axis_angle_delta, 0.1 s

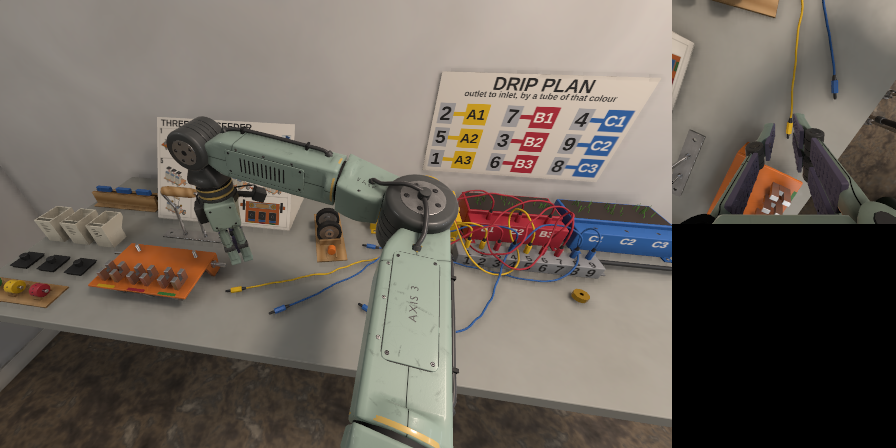R 666 292 114, 4 -6 -100, -88 -47 -1, 22. Base. Head 9 38. Camera 241 14 549, 78 12 -62, 16 -99 0

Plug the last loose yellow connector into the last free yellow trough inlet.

position: -2.0 2.3 -2.0; rotation: 0.60 0.29 -0.74 11.4
base: 0.0 0.0 0.0
